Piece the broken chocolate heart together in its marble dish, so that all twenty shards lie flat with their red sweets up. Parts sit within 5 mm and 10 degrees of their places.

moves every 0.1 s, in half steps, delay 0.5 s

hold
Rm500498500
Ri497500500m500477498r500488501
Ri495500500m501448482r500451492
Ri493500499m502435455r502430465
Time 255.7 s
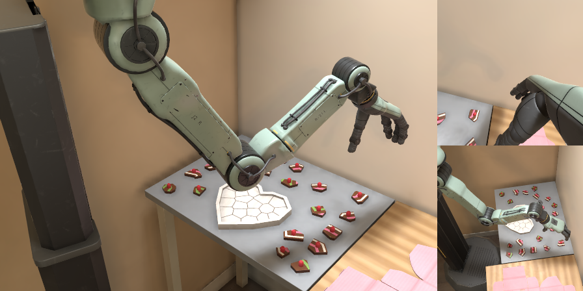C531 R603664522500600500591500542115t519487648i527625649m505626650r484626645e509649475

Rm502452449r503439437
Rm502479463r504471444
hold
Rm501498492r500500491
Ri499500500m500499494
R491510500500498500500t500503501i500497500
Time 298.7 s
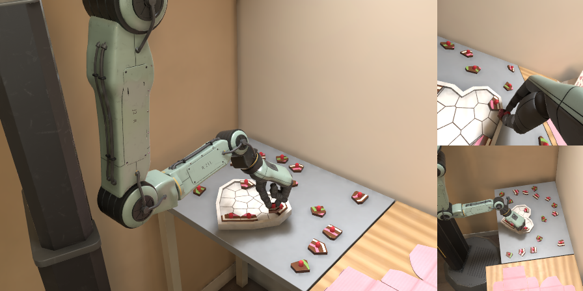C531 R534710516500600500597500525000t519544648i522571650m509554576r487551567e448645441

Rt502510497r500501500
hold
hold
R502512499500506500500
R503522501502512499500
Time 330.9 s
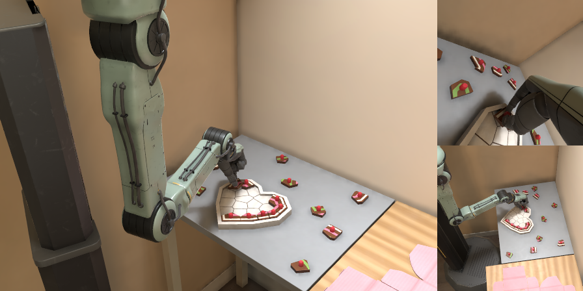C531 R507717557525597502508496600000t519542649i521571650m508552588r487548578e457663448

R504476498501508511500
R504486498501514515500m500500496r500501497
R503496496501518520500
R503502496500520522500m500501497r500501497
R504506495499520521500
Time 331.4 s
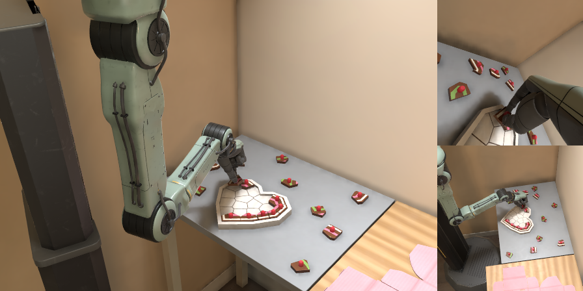C531 R507711557524597502508496600000t519543649i521570650m508552582r487548573e457663449

R503510496499516516500
R501512497499510512500m500501499r499502499
R502508499
R502506499499502503500
hold
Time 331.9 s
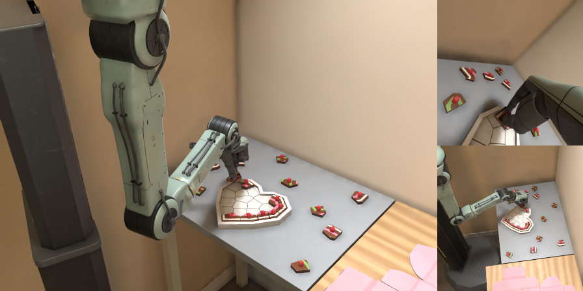C531 R507709556508600501524498597000t519543649i521570650m508553577r487550569e458663451

hold
hold
R498510501502504499500
R498522501502506499500
R499524498500504500500
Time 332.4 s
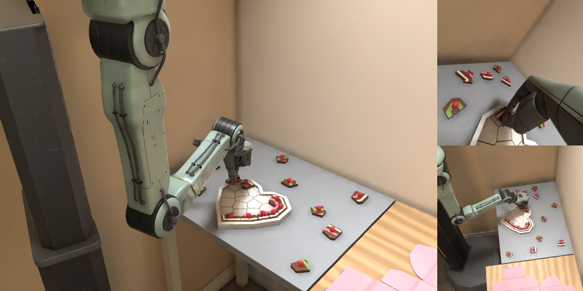C531 R507712555500600500531500595000t519543649i521570650m508554576r486552567e459664452

R499520498
R500512500
hold
hold
hold
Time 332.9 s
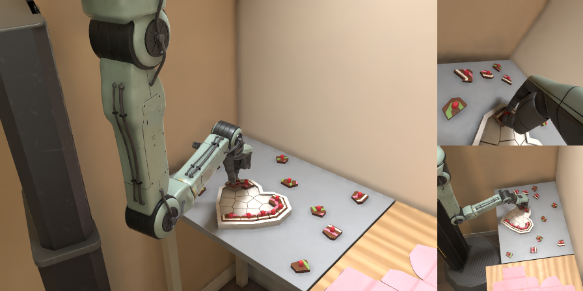C531 R507715555500600500534500594000t519543649i521570650m508554576r486552567e458664451

R502502504500498500500
R503504510t502507498i501493498
R504504507500498500500t500502499i500498499
R502502504t500499500i500501500
hold
R500496500t500499500i500501500
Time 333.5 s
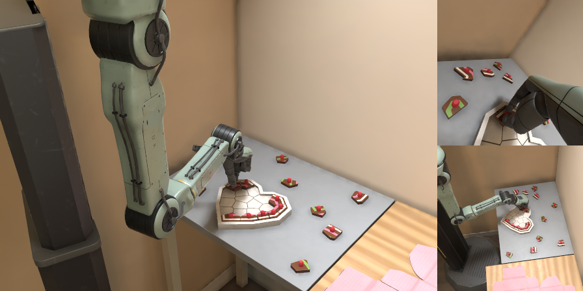C531 R507717556500600500533500594000t519543649i521570650m508554576r486552567e458664451

Ri500501500
Rt500497500i499503500
Rt500495500i499505500m500499503r500498503
Ri499504500m500499504r501497507
Ri500502500m500499509r501497508
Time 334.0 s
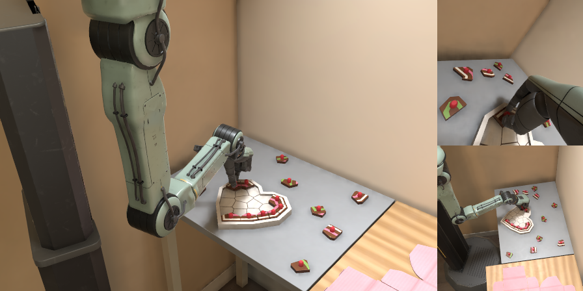C531 R508718557500600500532500595003t519541649i521572650m508554576r486552567e459664452

R499496498m500499505r501498508
R499482498r500499506
R499470503m499500503
R503472519
R508482537500498500500
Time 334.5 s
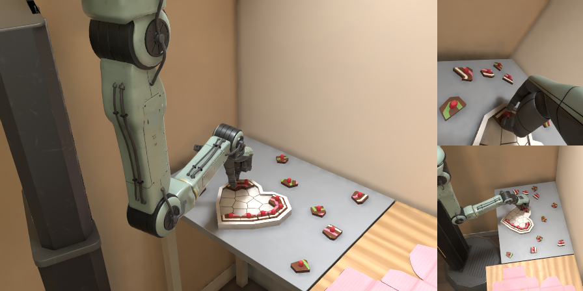C531 R508717557500600500532500595009t519537649i521577650m508553579r486550572e459664452

R511494562500496500500m500500503
R514498585500496500500
R514500596500496500500m500500503
R515500598500494500500
R514504592
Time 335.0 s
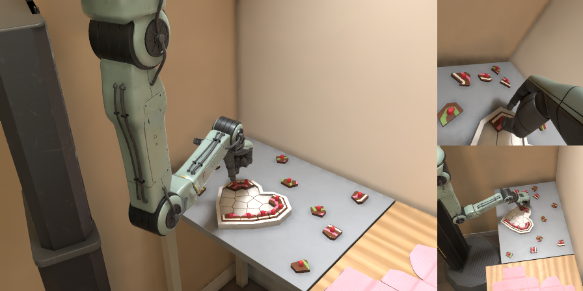C531 R508712560500600500532500595010t519536649i521577650m508552586r487548579e461663456

R513508583502496499500
R511512564
R507512544502498499500
R505510522
R503504510
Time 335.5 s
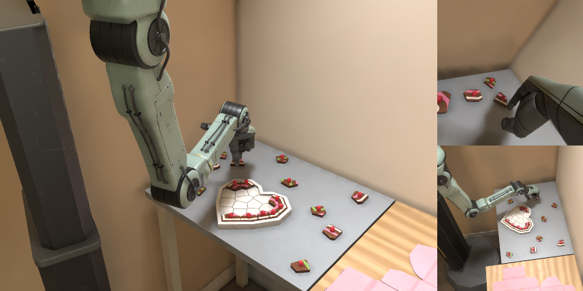C531 R512712586500600499528501596009t519536649i521577650m508552589r487548579e471660478

R501502502
hold
hold
R490518503
R481534507t500502500i500498500
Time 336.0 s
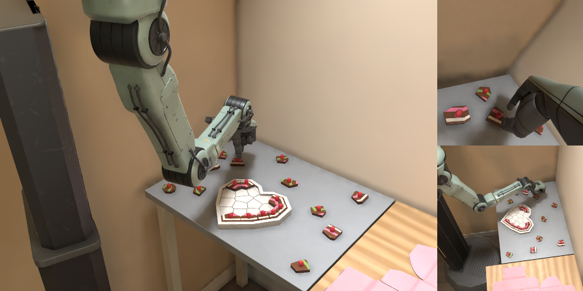C531 R514715597500600499526501597009t519536649i521577650m508552590r487548579e475656488

R485532506t500505500i500495500
R495522503i500495500
R500512500t500505500i500494500
Rt500504500i501494500
Rt500499500i501494500
R500502500t500503499i500497499
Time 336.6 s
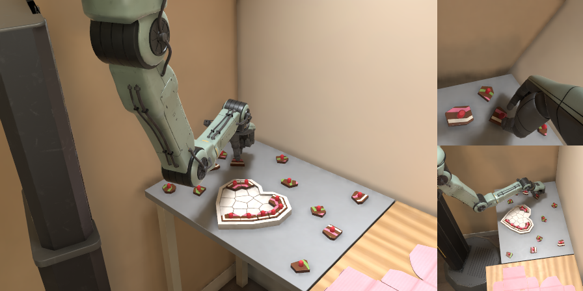C531 R512720598500600500526500597008t519537649i521576650m508552590r487548579e475656489

Rt501507498i501494498m500500498r500501498
Rt501512496i501492496m500500496r500500496
hold
R500496500t501512497i501490497m500500496r500500497
R500488500m500500496r500500497
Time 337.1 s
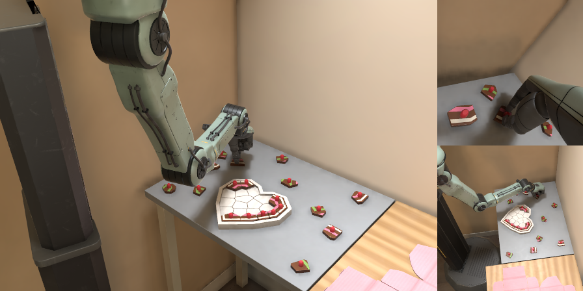C531 R512722598500600500526500597001t519541649i521570651m508552590r487548579e475656489

R500476500i502489497r500500497
R500466496m500500496r500501497
R498462483500508500500m500500496r500501497
R495462464500520500500
R489466440500534500500m500500497r500501497
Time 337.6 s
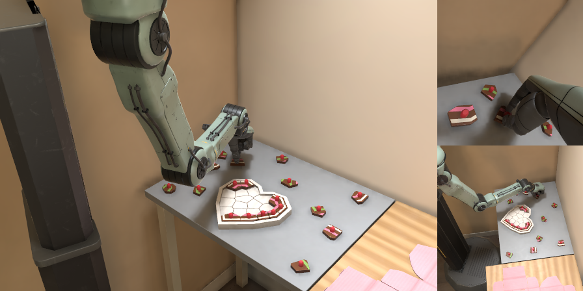C531 R512721598500600500526500597000t519542648i521570650m508553584r487549574e474656488

R485472418498546501500m500500497
R484484407498552501500
R486494404500554500500m500501498r500502498
R484502403498554501500
R484502403497554499500
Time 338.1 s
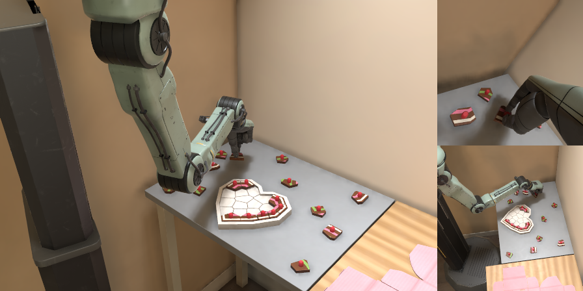C531 R511712592500600500536499593000t519542649i522570650m508553579r487549570e472658484

R484502403497554499500
R484502403498554501500
R485502402498556501500
R486502404497554499500
R487504410497552499500
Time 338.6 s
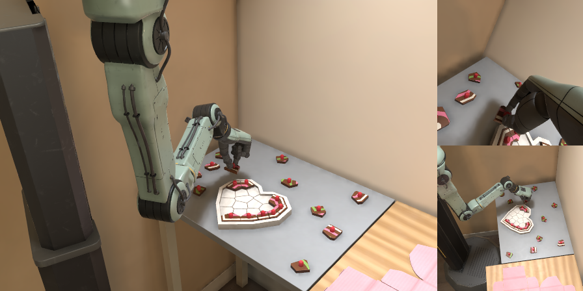C531 R506709564500600501580500561000t519542649i522570650m508554576r486552567e461663459

R487508419496546502500
R489512436496536502500
R491514455497526499500t502511497
R496512475497516499500
R499508489
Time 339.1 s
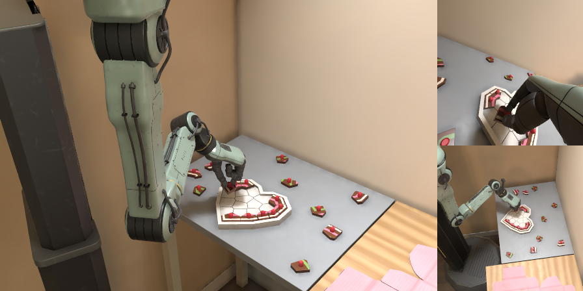C531 R502709538500600501599499514000t519542649i522570650m508554576r486552567e458663444

hold
hold
hold
R499512498500502500500
R499522498500504500500
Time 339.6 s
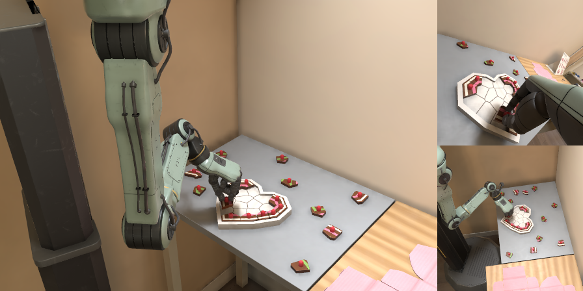C531 R500712527500600500600500492000t519542649i522570650m508554576r486552567e458663439

R499524498
R500520500
R497514495
R496506493500496500500t502508498i501492498
R497504495t500503499i500497499
Rt500499500i500501500
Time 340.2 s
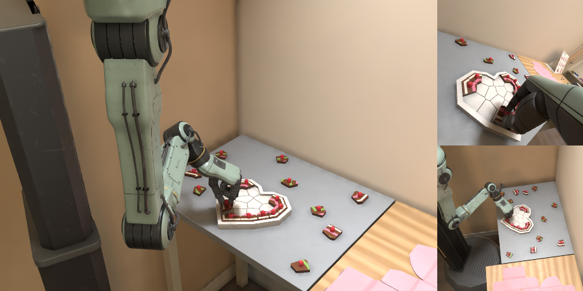C531 R500714526500600500600500491000t519542649i522570650m508554576r486552567e458663440

hold
R500496500t500499500i500501500
Rt500499500
Rt500497500i500503500
Rt500494500i499506500m500499503r500498504
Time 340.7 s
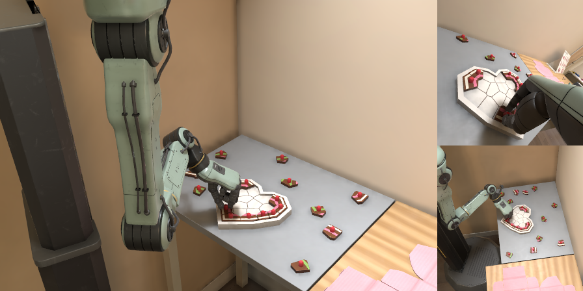C531 R499718525500600500600500492001t520542649i522570651m508554576r486552567e458662438

Rt500496500m500497505r500497507
Rm500499509r500497509
Ri499501500m500501506r500498507
R500488500m500500504r500499505
R500470500m500500503r500500503
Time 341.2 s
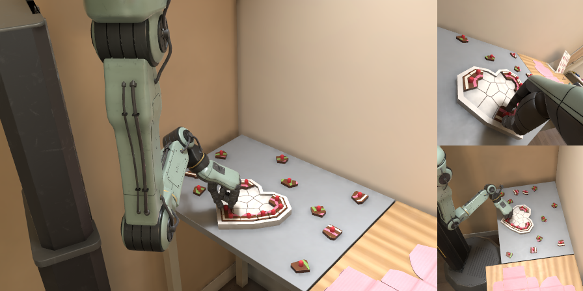C531 R499717525500600500600500493004t519540649i522572651m508554576r486552567e458662438

R494470505500494500500m500500503r500500502
R482480514500484500500m500500503
R465490525500470500500m500500503r500500501
R452496538501458502500m500500502
R444500544501450502500
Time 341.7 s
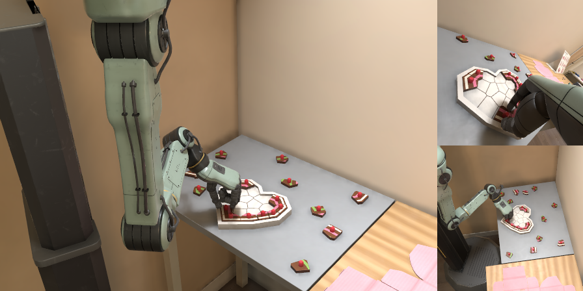C531 R499715525500600500600500492010t519536649i520578651m508552585r487548578e458662438

R441500546500446500500
R441500546500446500500
R440500549501446502500
R440500549501444502500
R440500549501444502500
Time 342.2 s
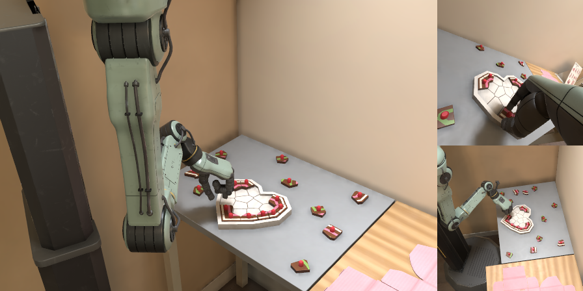C531 R491711532500600500598500519010t519536649i520578651m508552589r487548580e459662436

R440500549501446502500
R440500549502446504500
R442504545502448504500
R446508544503450501500
R457512535503460501500
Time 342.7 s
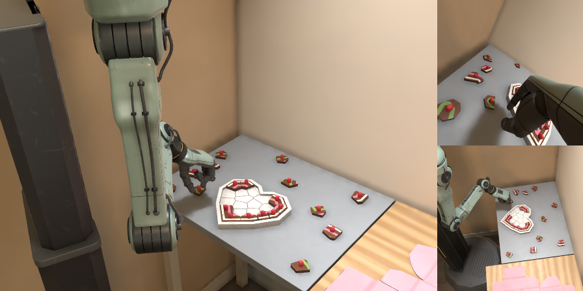C531 R476712544501600499579500561010t519536649i520577651m508552589r487548580e461662437

R468512525501472502500
R481510516501482502500
R492506506501492502500
R498504501
hold
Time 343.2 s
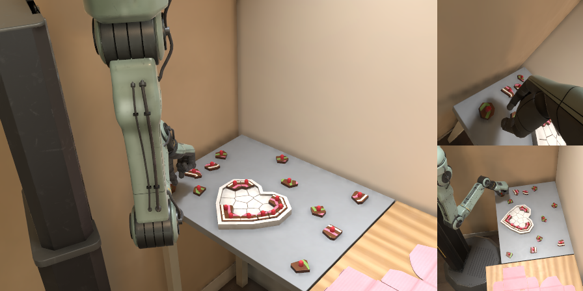C531 R460713556501600499540500592010t519536649i520577651m508552589r487548580e461663442

hold
R488518504
R479534507t500503500i500496500
R485532506t500506500i501492500
R496520502
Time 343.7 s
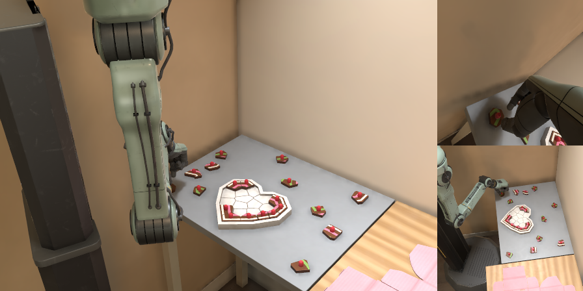C531 R455715560500600500526500597010t519536649i520577651m508552589r487548580e460663444

R500510500t500506500i501492500
R500504500t500503500i501492500
Rt500503499i501495498
R500504500t501507497i502492496m500500498r500500498
Rt501512496i502489495m500500496r500500496
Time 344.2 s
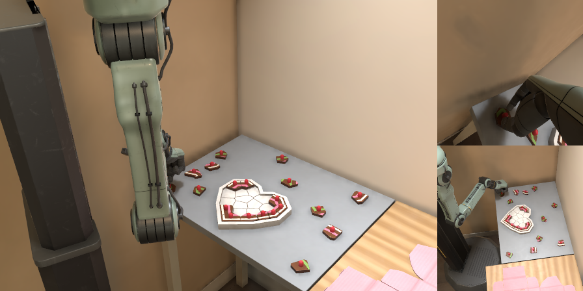C531 R452721561500600500526500597004t519539649i521572651m508552589r487548580e461663445

hold
R502500499m500500496r500500496
R502496499t502510497m500500496r500500497
R500490500m500500496r500500497
R498476501m500500496r500501497
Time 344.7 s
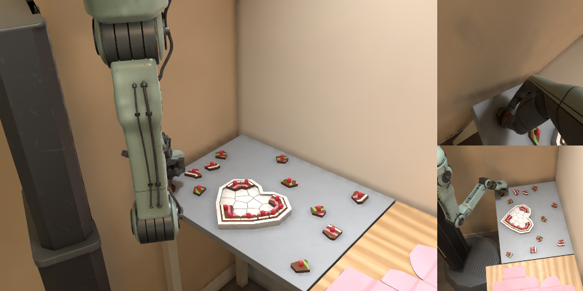C531 R452722561500600500526500597001t519541649i522569651m508552589r487548579e461663446

R502466499
R517460494500506500500m500500496r500501497
R535462484500516500500
R557466475500528500500m500501497r500501497
R576472468500538500500
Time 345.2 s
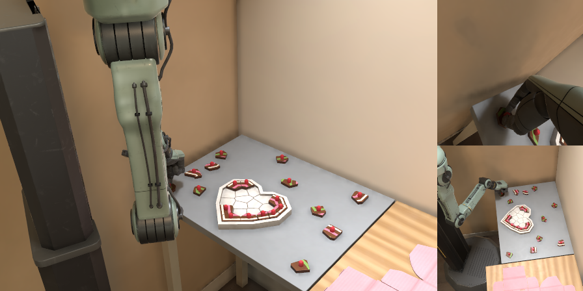C531 R452720561500600500526500597000t519542648i522569650m508552582r487548573e461663445

R587484464500542500500
R593494461499544498500m500501499r500502499
R594500460497542499500
R593500461499540498500
R593502461499538498500
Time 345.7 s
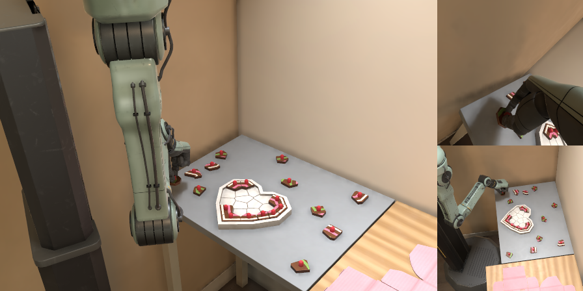C531 R462710557500600500541500591000t519542648i522569650m508553577r487550569e460663441

R593502461499536498500
R594502460499536498500
R594502460499534498500
R593500461498532496500
R593502461498532496500
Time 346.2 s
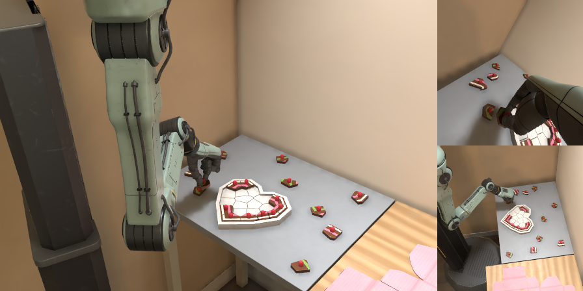C531 R485709547499600500570500571001t519542648i522569650m508554576r487552567e458662438

R587504464499528498500
R580506468499524498500
R561510475499518498500
R543514483499512498500
R525510492
